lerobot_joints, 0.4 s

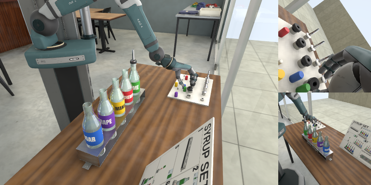R joints -76 58 94 -28 -18, 222 663 64, 26 29 -92, -1 95 30, 35, tips 15 21 124, 24 71 125, 6 72 126. Torso joints 628. Base. Camera 935 236 506, -82 18 -54, 22 97 -1
{"j1.pos": -75.9, "j2.pos": 57.9, "j3.pos": 93.7, "j4.pos": -27.8, "j5.pos": -17.9, "grip.pos": 37, "thumb_x.pos": 14.6, "thumb_y.pos": 21.5, "thumb_z.pos": 124.2, "index_x.pos": 24.2, "index_y.pos": 71.4, "index_z.pos": 125.2, "middle_x.pos": 6.2, "middle_y.pos": 71.8, "middle_z.pos": 125.6, "t1.pos": 628.3, "forward.pos": 0.0, "left.pos": 0.0, "turn_left.pos": 0.0}

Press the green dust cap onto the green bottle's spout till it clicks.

{"j1.pos": -76.1, "j2.pos": 60.1, "j3.pos": 95.2, "j4.pos": -38.0, "j5.pos": -23.7, "grip.pos": 37, "thumb_x.pos": 14.7, "thumb_y.pos": 21.3, "thumb_z.pos": 124.2, "index_x.pos": 24.2, "index_y.pos": 71.5, "index_z.pos": 125.2, "middle_x.pos": 6.3, "middle_y.pos": 71.8, "middle_z.pos": 125.6, "t1.pos": 628.4, "forward.pos": 0.2, "left.pos": 0.0, "turn_left.pos": 0.0}
